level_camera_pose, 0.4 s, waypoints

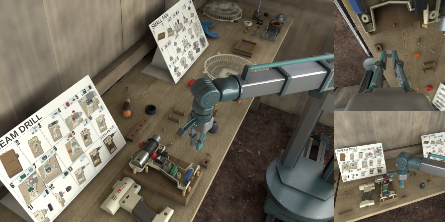R 143 819 740, 0 100 1, -75 -1 66, 13. Base. Camera 920, 3 67 74, 100 -5 0
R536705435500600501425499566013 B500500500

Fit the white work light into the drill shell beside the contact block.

R534703416500600500412500547000
